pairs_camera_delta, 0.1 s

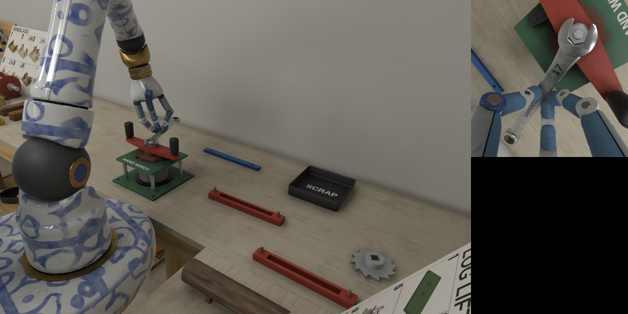R -225 -83 1016, 19 90 40, -97 9 25, 4, tips 0 -20 146, 4 1 145, -6 1 145. Base. Camera 517, 3 -89 -46

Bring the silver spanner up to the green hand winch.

position x=-4 y=+0 z=-1 rotation rx=+0.0 ry=-3.1 rz=-1.6 grip=+12 thumb thumb_x=+0 thumb_y=+21 thumb_z=-11 index index_x=-23 index_y=-13 index_z=-20 middle middle_x=+25 middle_y=-12 middle_z=-20 | base forward=+0 left=+0 turn_left=+0.0
